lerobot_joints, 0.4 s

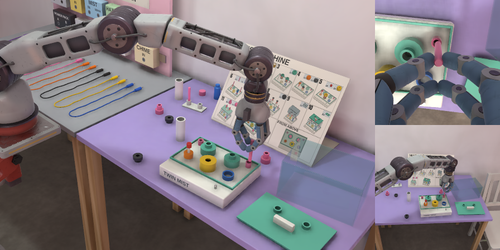R joints 61 63 41 0 76 19, 674 -671 895, -1 0 -100, 18 -98 0, 5, tips 18 -9 147, 18 12 147, -18 6 145, -18 -6 146. Torso joints 363. Base. Camera -265 -1258 1634, 64 56 -53, 67 -74 3
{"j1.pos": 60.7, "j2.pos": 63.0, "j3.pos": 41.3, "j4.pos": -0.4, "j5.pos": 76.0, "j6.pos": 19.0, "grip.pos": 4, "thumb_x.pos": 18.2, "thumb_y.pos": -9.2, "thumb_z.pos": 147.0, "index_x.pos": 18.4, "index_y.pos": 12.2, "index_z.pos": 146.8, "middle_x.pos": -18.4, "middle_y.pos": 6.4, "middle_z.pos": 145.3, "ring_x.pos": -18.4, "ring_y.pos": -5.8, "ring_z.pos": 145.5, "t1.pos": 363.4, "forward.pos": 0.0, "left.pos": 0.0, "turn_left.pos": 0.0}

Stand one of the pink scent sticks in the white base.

{"j1.pos": 60.5, "j2.pos": 62.4, "j3.pos": 43.8, "j4.pos": -0.3, "j5.pos": 73.7, "j6.pos": 19.1, "grip.pos": 0, "thumb_x.pos": 18.2, "thumb_y.pos": -2.4, "thumb_z.pos": 144.2, "index_x.pos": 18.4, "index_y.pos": 2.3, "index_z.pos": 142.9, "middle_x.pos": -18.4, "middle_y.pos": 0.5, "middle_z.pos": 142.6, "ring_x.pos": -18.4, "ring_y.pos": -0.2, "ring_z.pos": 143.0, "t1.pos": 363.4, "forward.pos": 0.0, "left.pos": 0.0, "turn_left.pos": 0.0}
